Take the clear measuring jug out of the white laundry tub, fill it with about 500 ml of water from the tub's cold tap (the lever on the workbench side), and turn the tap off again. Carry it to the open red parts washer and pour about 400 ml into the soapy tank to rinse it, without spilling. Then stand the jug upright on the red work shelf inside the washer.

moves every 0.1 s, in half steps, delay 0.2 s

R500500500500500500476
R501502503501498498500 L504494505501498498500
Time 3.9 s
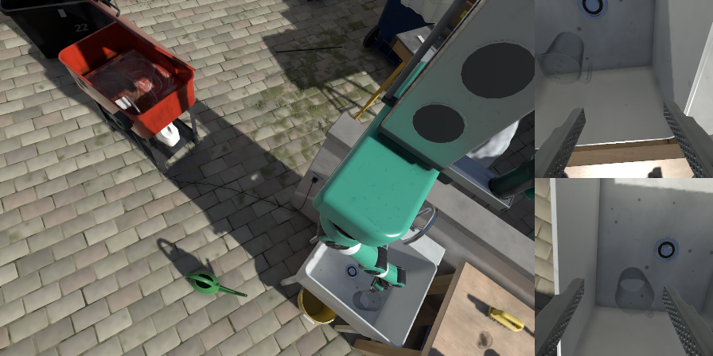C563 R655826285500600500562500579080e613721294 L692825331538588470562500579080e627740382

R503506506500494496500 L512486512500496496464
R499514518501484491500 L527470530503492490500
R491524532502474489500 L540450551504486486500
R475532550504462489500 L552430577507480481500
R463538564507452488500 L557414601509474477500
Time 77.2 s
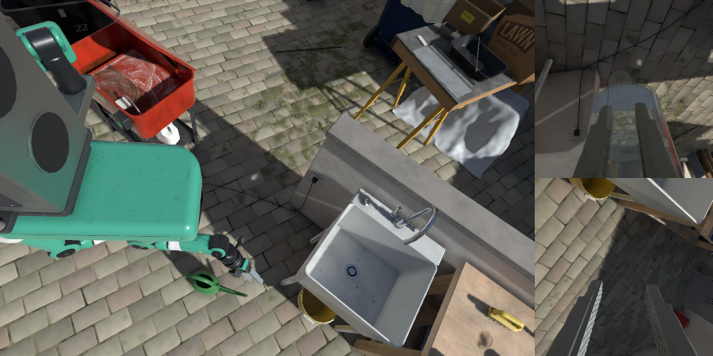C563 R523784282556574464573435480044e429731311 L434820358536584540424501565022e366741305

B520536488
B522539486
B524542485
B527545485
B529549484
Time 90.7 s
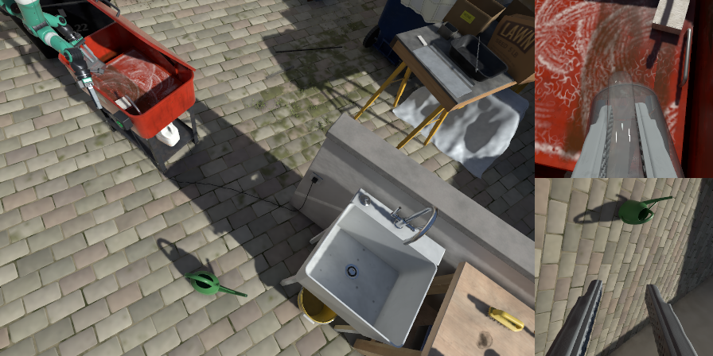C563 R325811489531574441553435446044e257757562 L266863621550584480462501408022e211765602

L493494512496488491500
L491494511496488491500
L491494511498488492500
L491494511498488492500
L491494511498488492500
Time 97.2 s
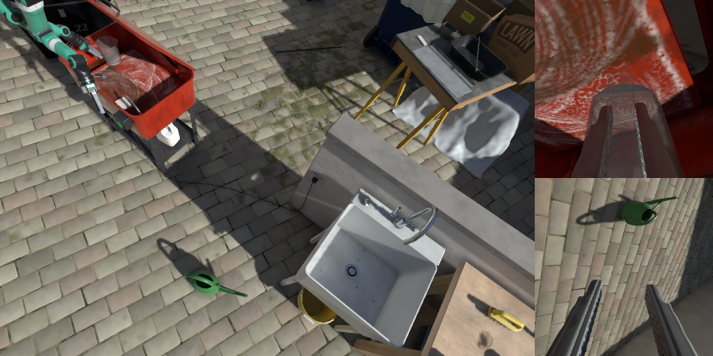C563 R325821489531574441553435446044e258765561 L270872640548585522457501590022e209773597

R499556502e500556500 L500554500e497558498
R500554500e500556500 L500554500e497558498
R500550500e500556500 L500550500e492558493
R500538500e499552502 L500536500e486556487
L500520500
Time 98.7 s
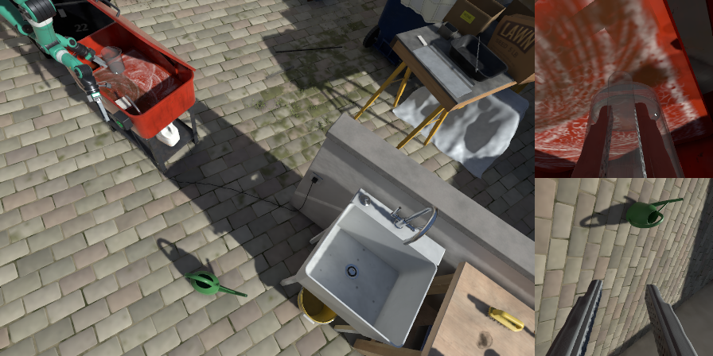C563 R325836489531574441553435446044e257783561 L270890640549584523457500590022e211791599

L500506500
hold
hold
hold
L498498499
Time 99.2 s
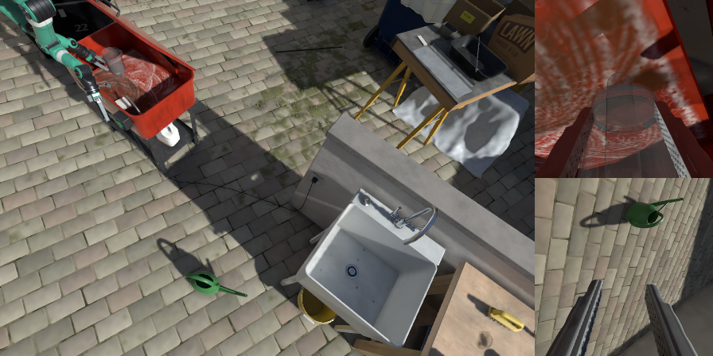C563 R325836489531574441553435446044e257783561 L270892640548584523457500590062e215789602

L497492498
L491484495
L482468492
L470454487
L464436486
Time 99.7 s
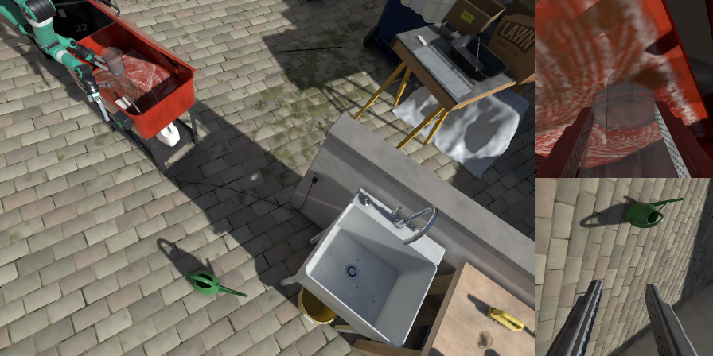C563 R325836489531574441553435446044e257783561 L269891639548585523457500590062e213790600

L460422488504498498500
L464408495506498497500
L465398500509496493500
L469390505511496493500
L472386509512496491500
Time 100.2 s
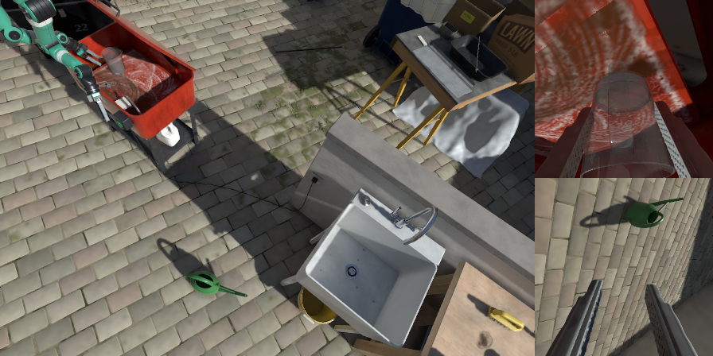C563 R324836489531574441553435446044e257783561 L262877637549584525457499590062e198792587

L473388510513496489500
L473394510513496489500
L479414508511496493500
L485438505507496495500
L494464503505498496500
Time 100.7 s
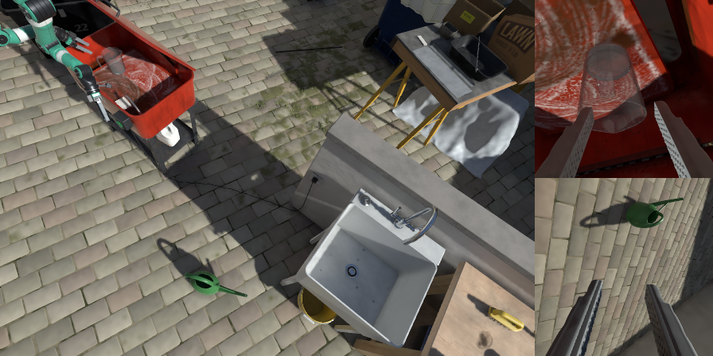C563 R324836489531574441553435446044e257783561 L256856639553579533454494589062e189790574

hold
hold
L500498500
hold
hold
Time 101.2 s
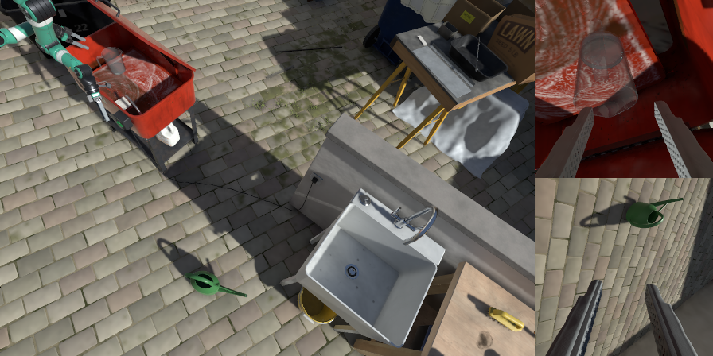C563 R324836489531574441553435446044e257783561 L255849639554576536453493588062e186789570

hold
hold
hold
hold
hold
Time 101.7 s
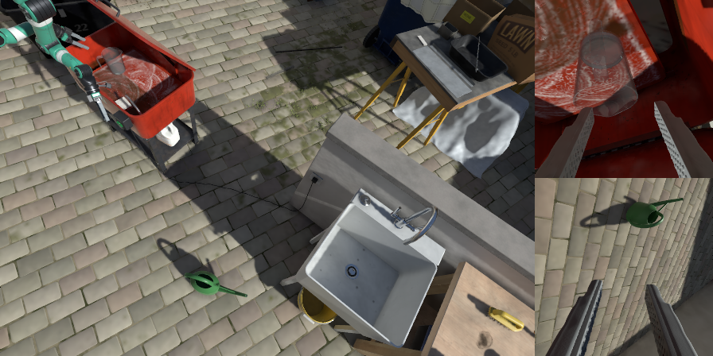C563 R325836489531574441553435446044e257783561 L255849639554576536453493588062e186789570

hold
hold
hold
hold
hold
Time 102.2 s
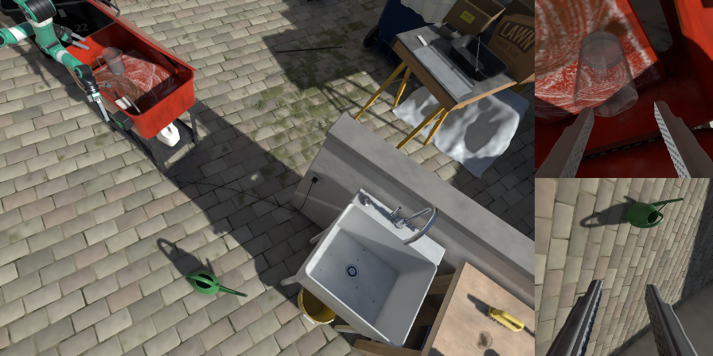C563 R325836489531574441553435446044e257783561 L255849639554576536453493588062e186789570

hold
hold
hold
hold
hold
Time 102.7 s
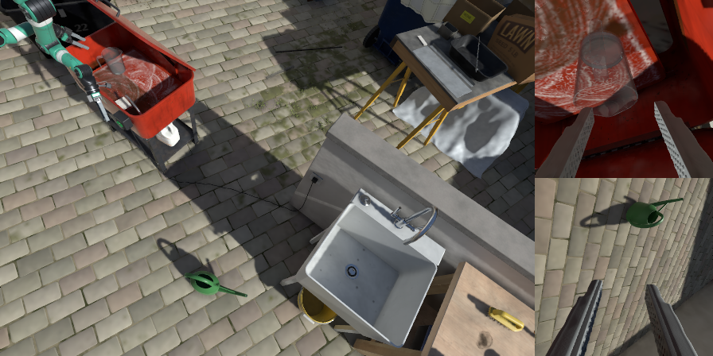C563 R325836489531574441553435446044e257783561 L255849639554576536453493588062e186789570

done
